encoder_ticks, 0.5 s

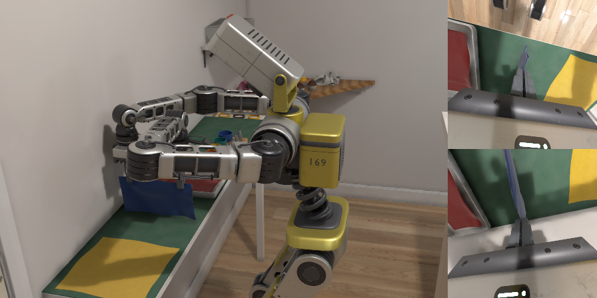R joints 93 -8 -88 49 -90 92 -124, 521 71 130, 4 0 -100, -1 100 0, 2. L joints 99 32 -92 119 98 -88 87, 348 75 129, 0 0 -100, -1 100 0, 2. Torso joints 388. Base. Camera -223 1370 856, 29 -87 -40, -95 -30 -4
3112,1957,1049,2608,1021,3097,642,2,3178,2409,996,3398,3162,1045,3040,2,388,0,0,2048

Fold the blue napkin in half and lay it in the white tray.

3154,1995,1068,2639,1041,3143,637,4,3216,2360,1041,3353,3223,1009,3052,4,388,0,0,2048
